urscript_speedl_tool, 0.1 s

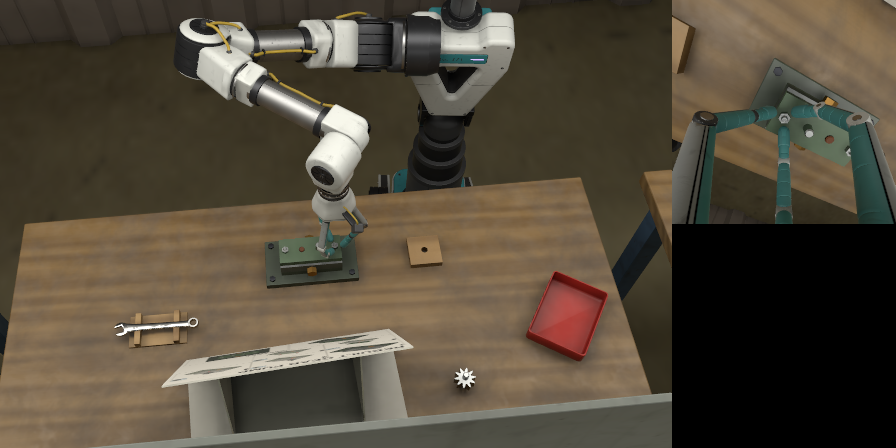R -24 1349 799, 0 100 0, -100 0 -7, 21, tips 0 -17 200, 15 8 199, -15 8 199. Base. Camera 1423, -1 85 53, 100 2 0

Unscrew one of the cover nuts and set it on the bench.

speedl(in_tool([0.000, 0.000, 0.000, 0.00, 0.00, 0.00]), a=5)
rq_move(238)
set_thumb([0.000, 0.000, 0.000])
set_index([0.000, 0.000, 0.000])
set_middle([0.000, 0.000, 0.000])
set_base([0.000, 0.000, 0.00])
